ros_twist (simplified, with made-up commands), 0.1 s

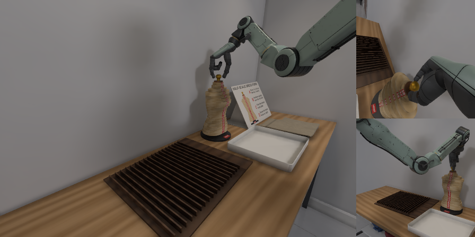R 648 -313 356, 0 -1 -100, 88 47 0, 20, tips 19 29 148, 20 84 150, 8 52 90, -13 49 80. Camera 285 552 416, 57 -76 -31, -81 -59 -2

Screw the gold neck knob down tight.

twist: {linear: {x: 0.000, y: 0.000, z: 0.000}, angular: {x: 0.00, y: 0.00, z: 0.00}}
gripper: {position: 0.017}
thumb: {thumb_x: -0.001, thumb_y: 0.033, thumb_z: 0.000}
index: {index_x: 0.003, index_y: -0.028, index_z: 0.000}
middle: {middle_x: 0.000, middle_y: 0.000, middle_z: 0.000}
ring: {ring_x: 0.000, ring_y: 0.000, ring_z: 0.000}
